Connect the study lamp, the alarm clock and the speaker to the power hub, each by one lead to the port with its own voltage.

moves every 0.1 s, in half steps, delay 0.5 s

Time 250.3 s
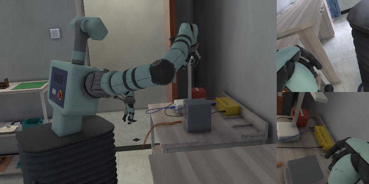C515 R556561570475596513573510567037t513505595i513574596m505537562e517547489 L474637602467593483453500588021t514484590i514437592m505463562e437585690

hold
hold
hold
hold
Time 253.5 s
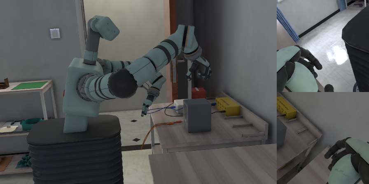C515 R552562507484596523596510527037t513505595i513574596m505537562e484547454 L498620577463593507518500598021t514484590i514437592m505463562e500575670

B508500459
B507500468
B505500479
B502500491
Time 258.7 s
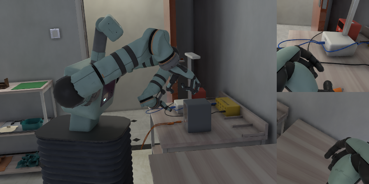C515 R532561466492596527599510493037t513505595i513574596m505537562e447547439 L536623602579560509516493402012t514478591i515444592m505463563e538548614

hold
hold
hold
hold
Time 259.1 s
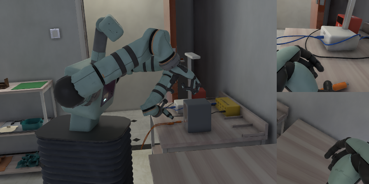C515 R532562466492596527599510493037t513505595i513574596m505537562e447547439 L538635605578561512515500401012t514478591i515444592m505463563e540559615

hold
L500496500
hold
L498498501
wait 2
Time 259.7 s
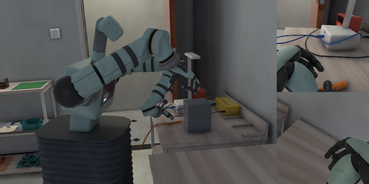C515 R532562466492596527599510493037t513505595i513574596m505537562e447547439 L538635605578561511514500401012t514478591i515444592m505463563e540560615

L514508504
L527518507
L533520508
L533520508
L522520506
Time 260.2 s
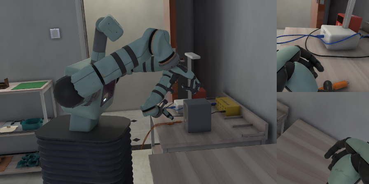C515 R532562466492596527599510493037t513505595i513574596m505537562e447547439 L538635605578561511514500401012t514478591i515444592m505463563e540560615

L509520504
L503516501
L498512501
L498506501
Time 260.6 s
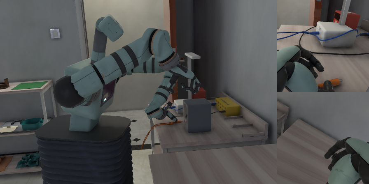C515 R532562466492596527599510493037t513505595i513574596m505537562e447547439 L544639606578562512515500401012t514478591i515444592m505463563e540564619

L499502503
hold
Lt500497500i500503500
Lt500495500i500505500
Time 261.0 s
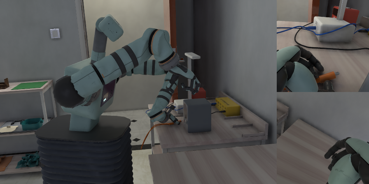C515 R532561466492596527599510493037t513505595i513574596m505537562e446547438 L547643606578561511515500401012t514478591i515444592m505463562e540568622

Lt500500499m500500501
Li501505500
Lt500502500i501505500
Lt500501500i501505500
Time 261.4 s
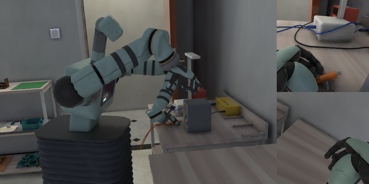C515 R532561466492596527599510493037t513505595i513574596m505537562e447547439 L547644606578562511514500401012t514478591i515444592m505463562e540569622

Li500505500
Li500505500
Li500505499
Li500501499
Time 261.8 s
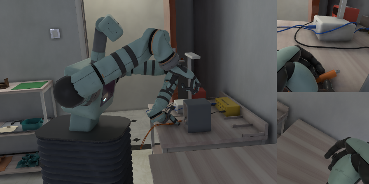C515 R532562466492596527599510493037t513505595i513574596m505537562e447547439 L547644606578562511514500401008t514477590i515449592m505463562e540569622

Lt501495499i501504498m500500499
Lt501491497i502506496m500500498
Lt501489496i502509494m500500497
hold
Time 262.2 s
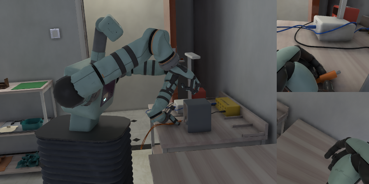C515 R532561466492596527599510493037t513505595i513574596m505537562e447547439 L547644607578562511514500401006t514477590i516455592m505463562e540569622

Lt501490496i501509495m500500497
hold
Li502510495m500500497
hold
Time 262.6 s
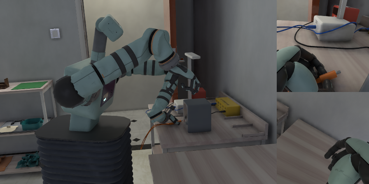C515 R532561466492596527599510493037t513505595i513574596m505537562e447547439 L547644607578562511514500401003t515475590i517456592m505463561e540569622

hold
Lt501490495m500500498
hold
L498494501t501488495i502512493m500500498
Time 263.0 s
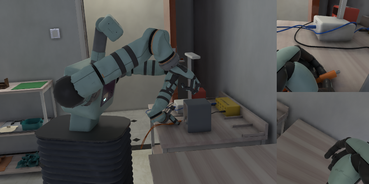C515 R532561466492596527599510493037t513505595i513574596m505537562e447547439 L547644607578562511514500401003t515474591i516456591m505463558e540569622

L498488501m500500498
L498480501t501491496i502509495m500500498
L499470503t501494497i501506496m500500498e502482508
L499456503e502470511
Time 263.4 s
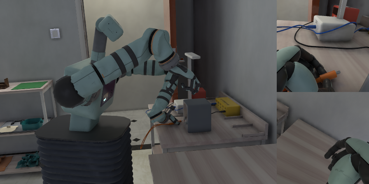C515 R532561466492596527599510493037t513505595i513574596m505537562e447547439 L547644607578562511514500401003t515474591i516456592m505462556e540569622

L499442503
L502426503500500500500i501508496
L507412508499500503500t501493497i501509495
L523418523500502504500t501491496i501510494
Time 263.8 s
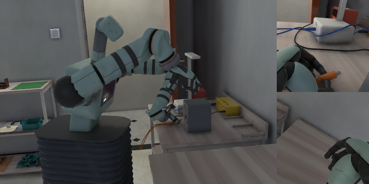C515 R532562466492596527599510493037t513505595i513574596m505537562e447547438 L547642606578562511514500401003t514474591i516456592m505462554e540567622

L547440544501502509500t501490495e484458595
L565464559498504513500t501489495i502511493e478490620
L572484567498504513500t502488494i503512492e472524626
L574494570499504510500
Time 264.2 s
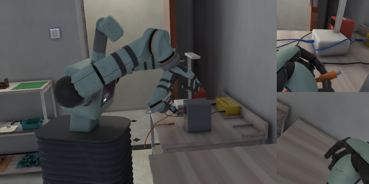C515 R532561466492596527599510493037t513505595i513574596m505537562e447547439 L547627607578562511514499401003t514474591i517455592m505463553e540556624

L574496570499504510500
L573498568499504510500
L576500566499506510500
L578512561500506512500
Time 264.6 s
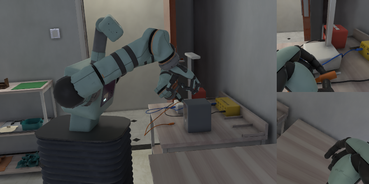C515 R532561466492596527599510493037t513505595i513574596m505537562e447547438 L556617615573568508512500401002t514474591i516456592m505463553e536546644

L578528549500506512500
L576546534499504510500
L572560520498504508500
L564562511499504505500
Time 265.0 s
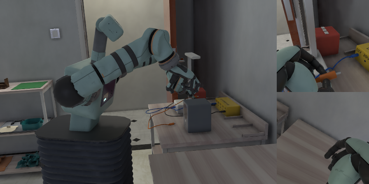C515 R532561466492596527599510493037t513505595i513574596m505537562e446547438 L575616631566575506509500400002t514474591i516456592m505463553e529554665

L554556505
L540546502
L528536500
L518524499
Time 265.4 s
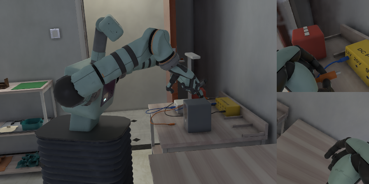C515 R532561467492596527599510493037t513505595i513574596m505537562e446547438 L593624640559581504507500400002t514474591i516456592m505463553e527560669

hold
Lt501490496i502511493
L498498501t501494498i501508496
L498498501t501495498i501507496
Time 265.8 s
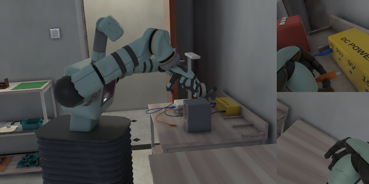C515 R532561466492596527599510493037t513505595i513574596m505537562e446547438 L603635642557582503506500400002t514474591i516456592m505463553e531569663

L500498500500498500500
L502498499500492500500
L503496498499488498500
L503496498501488497500
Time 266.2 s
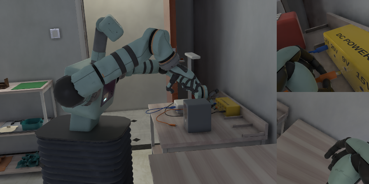C515 R532561466492596527599510493037t513505595i513574596m505537562e446547439 L606638641557582503505500400002t514474591i516456592m505463553e532572661

L504496500501490497500
L505498501
L508498502500498500500
L505496501
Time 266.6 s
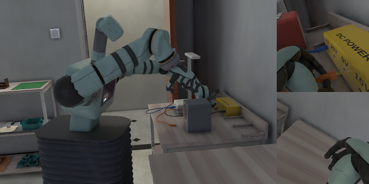C515 R532561466492596527599510493037t513505595i513574596m505537562e446547438 L606639641557582505509500400003t514474591i516456593m505463553e532572659

L503496501
L503498501t501493497i502508495
Lt501492496i502509494
Lt501491496i502510494
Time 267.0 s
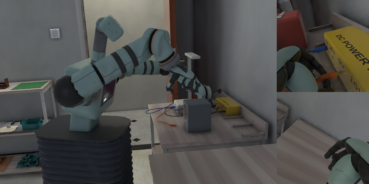C515 R532561466492596527599510493037t513505595i513574596m505537562e446547438 L608639641558581508515500401003t514474591i516456593m505463553e534573656

Lt502490495i502511493
L501496502500498500500t502485493i503515490
L504496500500492500500t503485492i503515489
L507496500500488500500
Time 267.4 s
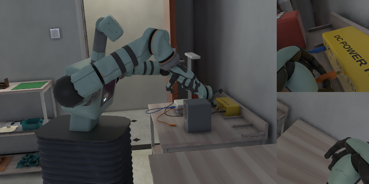C515 R532561466492596527599510493037t513505595i513574596m505537562e446547438 L609639641558581509515500401003t514474591i516456592m505463553e534574655

L509498499500490500500
L510498501500494500500
L511496503
L511498503
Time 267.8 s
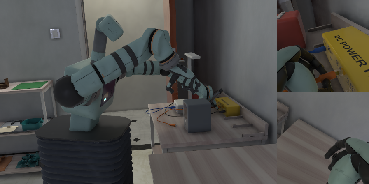C515 R532561467492596527599510493037t513505595i513574596m505537562e446547438 L609639641558581509517500401002t514474590i516456592m505463553e534574655

L507498500
L503496501500504500500
L498496501500510500500
L497498502500510500500
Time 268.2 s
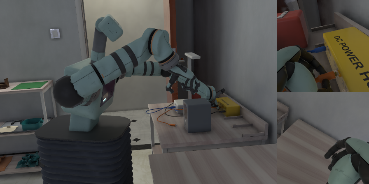C515 R532561466492596527599510493037t513505595i513574596m505537562e447547439 L611638641557581513523500403002t513474590i516456592m505463553e535575652

hold
hold
Lt502489495i502512493
Lt501496499i501504498
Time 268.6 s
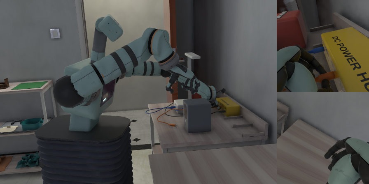C515 R532561466492596527599510493037t513505595i513574596m505537562e447547439 L611639641557581512522500402002t513473590i516456592m505463553e535575651

Lt500501500i499500500
Lt500502500i500499500
Lt500502499i500499499
Lt500503499i500498499
Lt500505500i499493499m500500501
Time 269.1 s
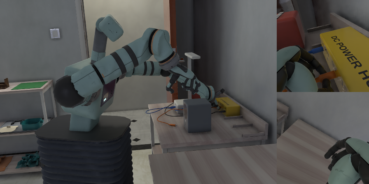C515 R532561466492596527599510493037t513505595i513574596m505537562e446547438 L611639642557581510517500401002t514474590i516456592m505463553e535575653

L497496499t500508501i498486499m500501505
Lt500505501i498489500m500500505
Lt500501500i499494500m500500505
Lt501497500m500500505
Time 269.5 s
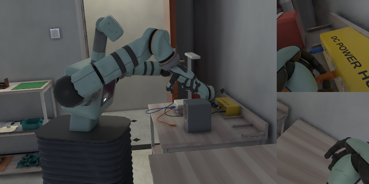C515 R532561466492596527599510493037t513505595i513574596m505537562e446547438 L611639641557581510517500401005t514476590i516454592m505463553e535575653

hold
L497494502m500501503
L491486501m500500503
L484474500
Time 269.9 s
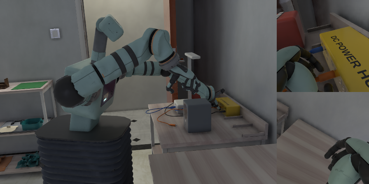C515 R532561466492596527599510493037t513505595i513574596m505537562e446547438 L611639641557581510517500401015t513482590i514444591m505463556e535575653

L474458499m500500501e497470518
L466446497e493460523
L453440491
L440438485
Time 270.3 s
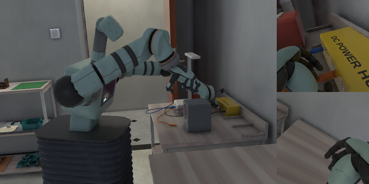C515 R532561466492596527599510493037t513505595i513574596m505537562e446547438 L611638641557581510517500401015t514480591i514441591m505464561e535574653

L425446479
L416458476
L408472478
L407482481
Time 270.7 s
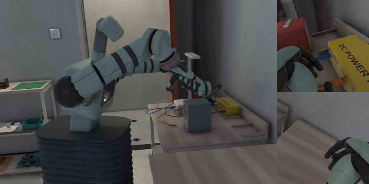C515 R532561466492596527599510493037t513505595i513574596m505537562e446547438 L606630641558581510517500401015t514480591i514441591m505464563e533568658

L410490486
L420496491
L451498496
hold
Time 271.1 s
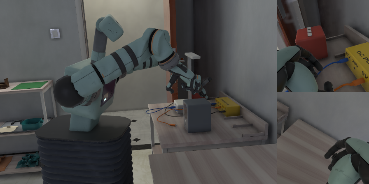C515 R532561466492596527599510493037t513505595i513574596m505537562e446547438 L590619636558581509517500401015t514480591i514441591m505464563e530559665

hold
hold
B499500501
B493498510
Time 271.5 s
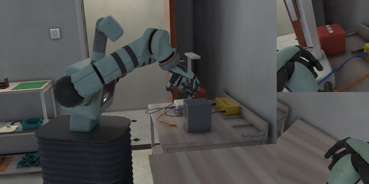C515 R532561466492596527599510493037t513505595i513574596m505537562e447547438 L573617633558581509516500401015t514480591i514441591m505464563e527553667

B481494526
B469490543
B460487554
B456486560
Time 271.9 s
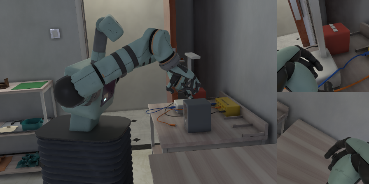C515 R532562466492596527599510493037t513505595i513574596m505537562e447547439 L569617633557581510517500401015t514480591i514441591m505464563e527552667

B458487559
B464488550
B474491536
B486496519
